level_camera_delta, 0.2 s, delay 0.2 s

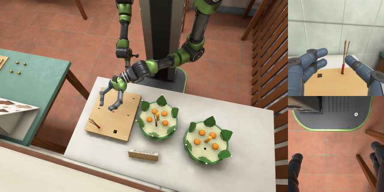R -209 1132 822, 0 100 1, -16 1 -99, 126, tips 0 -75 146, 12 74 147, -12 74 147. L -240 745 312, -43 11 -89, -90 1 44, 32, tips 0 25 146, 12 -24 146, -12 -24 146. Base. Camera 1713, -8 90 43, 100 9 0

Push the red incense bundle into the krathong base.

R500500500500500500500i500500500m500500500 L459517486500506501500i500500500m500500500 B500500500
